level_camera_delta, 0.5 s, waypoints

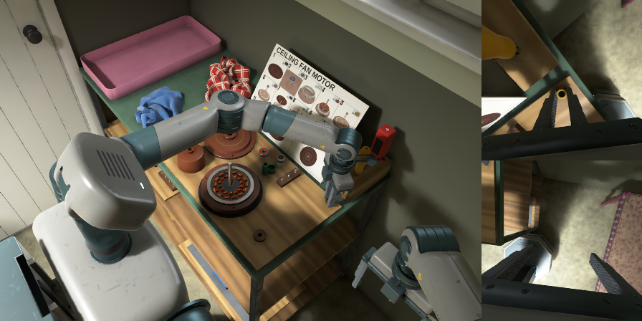R 298 831 301, 0 100 0, 62 0 -79, 128. L 283 1048 720, -1 100 0, 15 0 -99, 22. Base. Camera 1075, 0 76 64, 100 0 0

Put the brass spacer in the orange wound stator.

R500500500500500500500 L358392520500500499492
